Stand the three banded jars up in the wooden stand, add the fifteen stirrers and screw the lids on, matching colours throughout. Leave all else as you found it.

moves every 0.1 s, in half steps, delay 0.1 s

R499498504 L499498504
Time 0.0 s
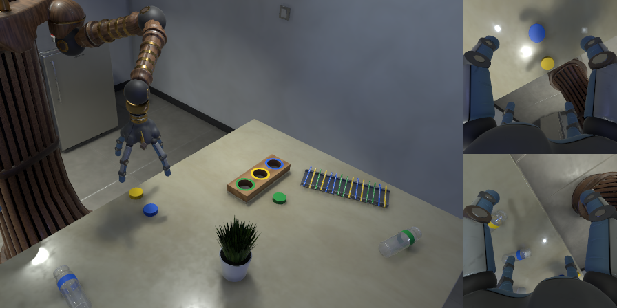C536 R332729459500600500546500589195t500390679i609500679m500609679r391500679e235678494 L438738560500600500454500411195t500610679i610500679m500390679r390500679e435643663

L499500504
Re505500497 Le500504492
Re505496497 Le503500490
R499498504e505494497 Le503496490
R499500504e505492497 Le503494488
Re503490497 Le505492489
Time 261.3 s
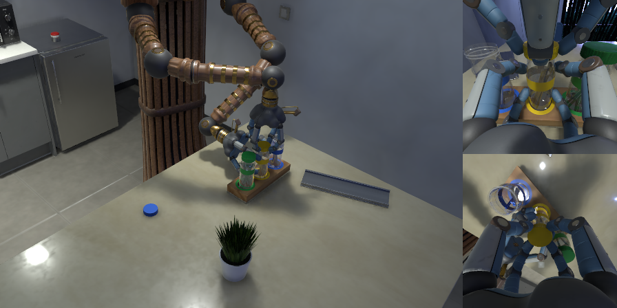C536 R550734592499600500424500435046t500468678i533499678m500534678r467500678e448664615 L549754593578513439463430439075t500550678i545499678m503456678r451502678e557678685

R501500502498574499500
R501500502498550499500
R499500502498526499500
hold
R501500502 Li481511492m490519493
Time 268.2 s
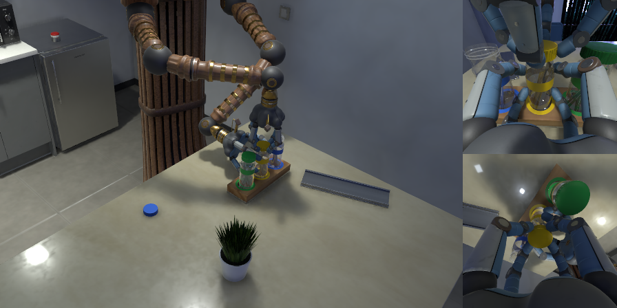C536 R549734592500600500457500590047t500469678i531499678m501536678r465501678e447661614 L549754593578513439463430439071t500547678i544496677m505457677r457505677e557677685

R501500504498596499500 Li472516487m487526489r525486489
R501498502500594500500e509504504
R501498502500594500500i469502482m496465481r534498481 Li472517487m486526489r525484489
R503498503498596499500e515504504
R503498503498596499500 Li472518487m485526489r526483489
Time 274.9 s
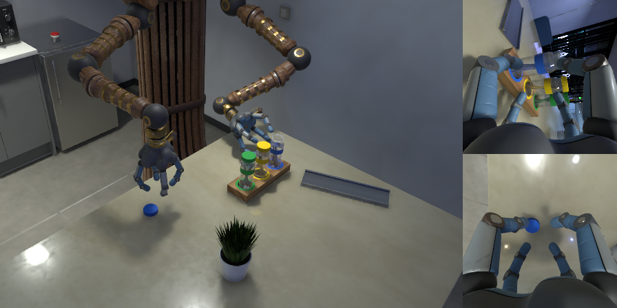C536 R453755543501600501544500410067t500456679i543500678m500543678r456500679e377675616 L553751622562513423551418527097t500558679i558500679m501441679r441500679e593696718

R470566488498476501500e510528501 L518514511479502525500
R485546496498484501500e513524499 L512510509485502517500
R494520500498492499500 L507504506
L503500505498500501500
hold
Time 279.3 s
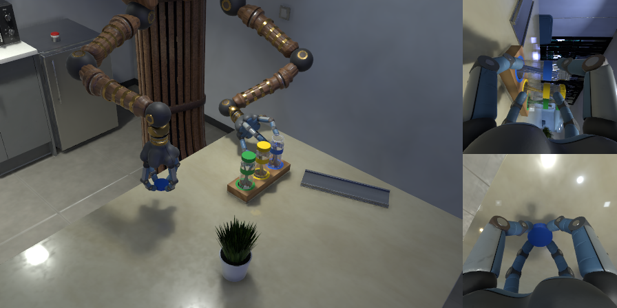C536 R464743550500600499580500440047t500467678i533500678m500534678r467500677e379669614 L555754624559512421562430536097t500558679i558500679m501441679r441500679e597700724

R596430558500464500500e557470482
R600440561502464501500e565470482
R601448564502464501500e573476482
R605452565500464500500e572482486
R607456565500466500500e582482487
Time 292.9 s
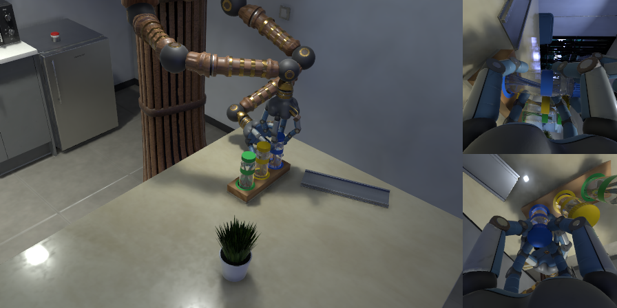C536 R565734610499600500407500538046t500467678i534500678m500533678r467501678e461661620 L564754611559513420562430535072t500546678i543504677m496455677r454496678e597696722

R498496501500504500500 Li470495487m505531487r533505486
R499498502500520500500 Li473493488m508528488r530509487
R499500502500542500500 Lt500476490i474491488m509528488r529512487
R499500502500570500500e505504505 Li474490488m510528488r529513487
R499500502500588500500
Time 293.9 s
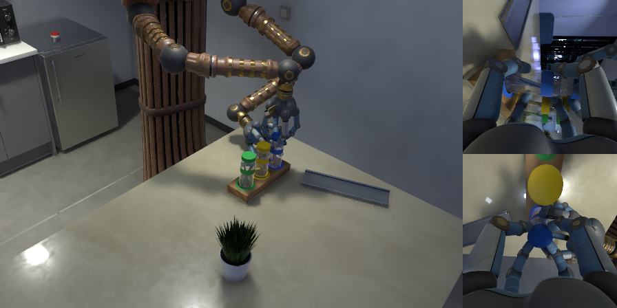C536 R565735610500600500502500600046t500467677i534500678m500533678r467501678e461662620 L564754611559513420563430535070t500546678i542504677m494456677r456495677e597696722

R498498501500596500500
R498496501498594499500 Li474485487m515527488r529520486
R498498501498594499500r531497483e509506504
R499498502500594500500 Lt499476490i473484487m516527488r529522486
R499498502500594500500e515500506
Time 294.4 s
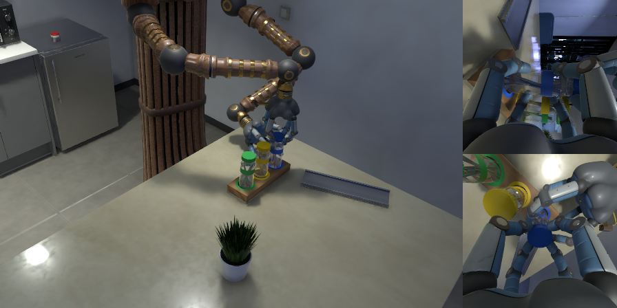C536 R565735610500600500585500553046t500467678i534500678m500533677r467500678e461663620 L564754611559513420563430534070t500546678i542504677m495456677r455495677e597696722

R498500501500596500500 Lt499476490i473483487m517527488r529523486
R498496501500596500500
R498496501500594500500e509504504 Lt499476490i473482487m518527488
R498498501500594500500
R498496501500594500500 Lt499476490i473481487m519527488
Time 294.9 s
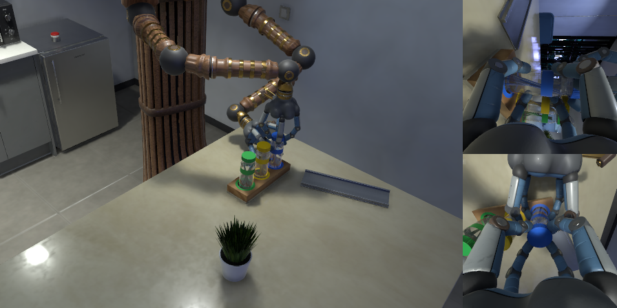C536 R565735610500600500594500466046t500467678i534500678m500532677r467500678e461663620 L564754611559513420563430534070t500546678i542504677m495456677r455495677e597696722

R498498501500594500500i469501483m501471484e509506504
R499498502500594500500 Lt499476490i473480487m520527488
R499496502500594500500e511500505
R498496501500594500500 Lt499476489i473479486m521528487
R498496501500594500500
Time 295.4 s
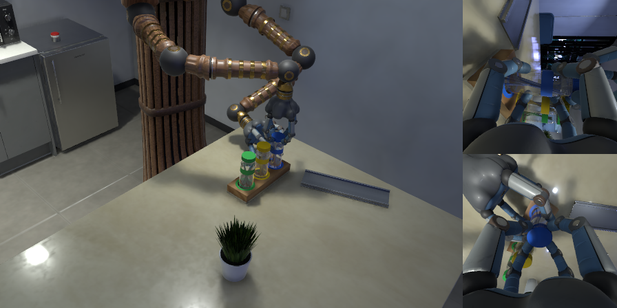C536 R565735610500600500541500409046t500466678i534500678m500532677r467500678e461664620 L564754611559513420563430534070t500546678i542504677m495456677r455495677e597696722

R498496501500594500500e509504504 Lt499476490m522528487r529522486
R498496501499596502500
R499496502500592500500 Lt499476490m523528487
R499498504500572500500m499471484r531495482e511504505 Lt499476490i472479486
R498498501500550500500 L497500503499498498500t499475489
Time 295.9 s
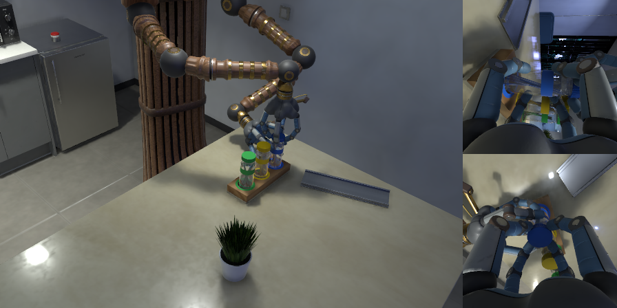C536 R565735610500600500458500409046t500467678i535495678m507532677r468505677e461665620 L564754611558513419563430534070t500547679i542504677m495457676r456496677e598696723

R499498502498542499500i468507482m492471484r529490483 L497498503t499475489
R499498502500540500500i468510483m488471485r528488484 Lt499475489m522527488
R498496499500528500500i468512482m486471484r528486484 Lt499475489r528522487
Ri471515484m485471484r530483482 Lt499475489
Ri472517484m484472484r531481482 Lt499475489
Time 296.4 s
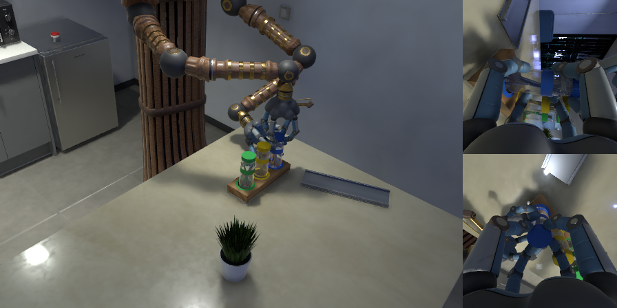C536 R565735610500600500441500420045t500467677i531492676m508532677r467508677e461666620 L564754611557513419563430533070t500547679i543504678m496457676r456495677e598695723

Ri472518484m483472484r531480481 Lt499475489
Ri473519484m482472484r531479481 Lt499475489
Rt500516492i477512488m490477488r527486486 Lt499480492i476486489m513522492r523514491
Rt500506497i493504497m496492497r509496496 Lt500493498i492496497m504507498r507504498
Rt500499500i501498500m501500500r500501500 Lt500501500i501500500m500499500r500500501
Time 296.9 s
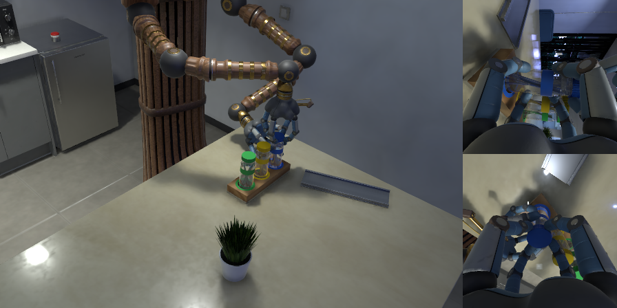C536 R565735610500600500441500419047t500466678i532493677m508532677r466508678e461666620 L564754612557513419563430533071t500547679i543506678m495456676r456494677e598695723

Rt500499500i501499500m500501500r499500500 Lt500501500r499501500
Rt500499500i502500500m499502500r499499500 Lt500502499i502498500m501498500r499501500
Rt500498500i502501500m499502500r499498500 Lt500502500i502498500m501498500r498502500
Rt500494500i507502500m498507500r494497500 Lt500505500i508497500m502494501r494503500
Rt500492500i508504501m495509500r493495500 Lt500510500i515496500m504486502r487505501
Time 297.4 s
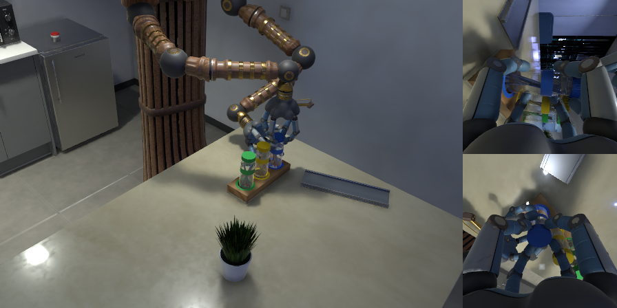C536 R565735610500600500439500421054t500462678i536493677m508536677r463507678e461666620 L564754612559513420562430535079t500551679i547505678m496453677r452495677e597696722

Rt500495501i507505502m494507501r494495501 Lt500510499i514495500m504487502r487505501
Rt500498501i504505502m495504502r497496501 Lt500505499i507497500m503493501r493503501
Ri503504501m497502501r498497501 Lt500500501i501499501
Rt500499500m498501500r499498500 Lt500499501
Lt500499500
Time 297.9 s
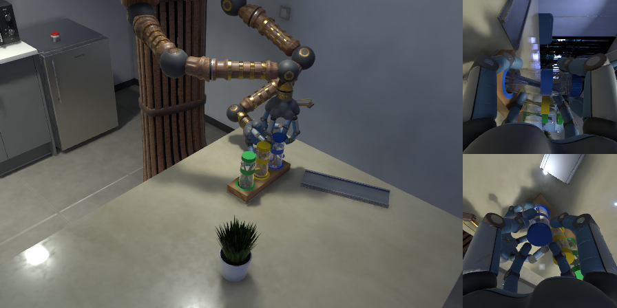C536 R565735610500600500439500421067t500457678i544500679m501544678r457500679e461666620 L564754612559512420562430535098t500559679i559500679m500442678r441500678e597696722

hold
Lt500499500
R499496502 L497498503
R499486502 L492498508
R497470503 L485498517
R497440503e508466502 L475496531
R498412501e514452504 L465492545
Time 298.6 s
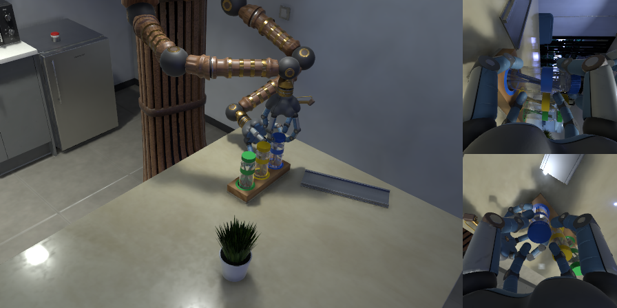C536 R565728610500600500439500421068t500456679i544500679m501544678r457500679e461662620 L562754615559513420562430535097t500558679i559501679m500442678r441500678e597697723

R498396501e515448506 L458482559e498506501
R497398503e516450508 L452470566e500508506
R498420501e516460510 L455460561e503526521
R498450501 L461458552e502548538
R499476502 L472464536e500552539
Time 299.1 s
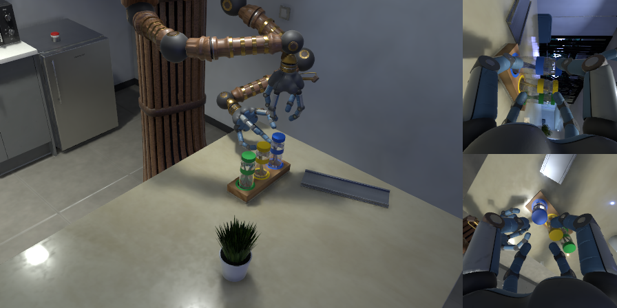C536 R565706610500600500439500421068t500456679i544500679m501544678r457500679e462650621 L550746631559513420562430534097t500558679i559501679m500442678r441500678e598703728

L482472522e498544532
L491486512e499526520
hold
hold
hold
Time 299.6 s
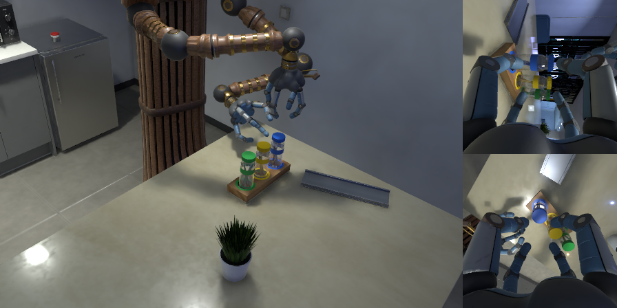C536 R565705610500600500439500421068t500456679i544500679m501544678r457500679e462649621 L548742633559513420562430535097t500558679i559501679m500442678r441500678e598709732

hold
hold
hold
hold
hold
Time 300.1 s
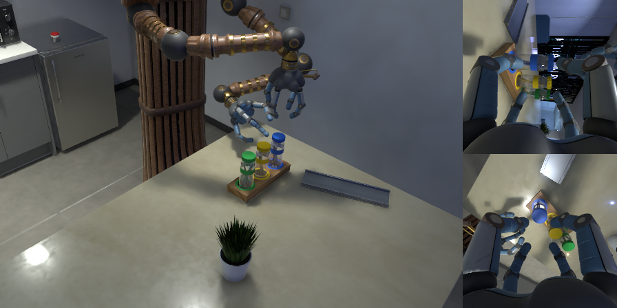C536 R565705610500600500439500421068t500456679i544500679m501544678r457500679e462649621 L548742634559512420562430535097t500558679i559501679m500442678r441500678e598709732

hold
hold
hold
hold
hold
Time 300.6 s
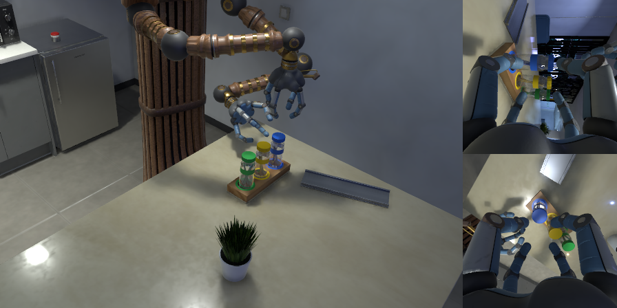C536 R565705610500600500439500421068t500456679i544500679m501544678r457500679e462649621 L548742633559512420562430535097t500558679i559501679m500442678r441500678e598709732

done
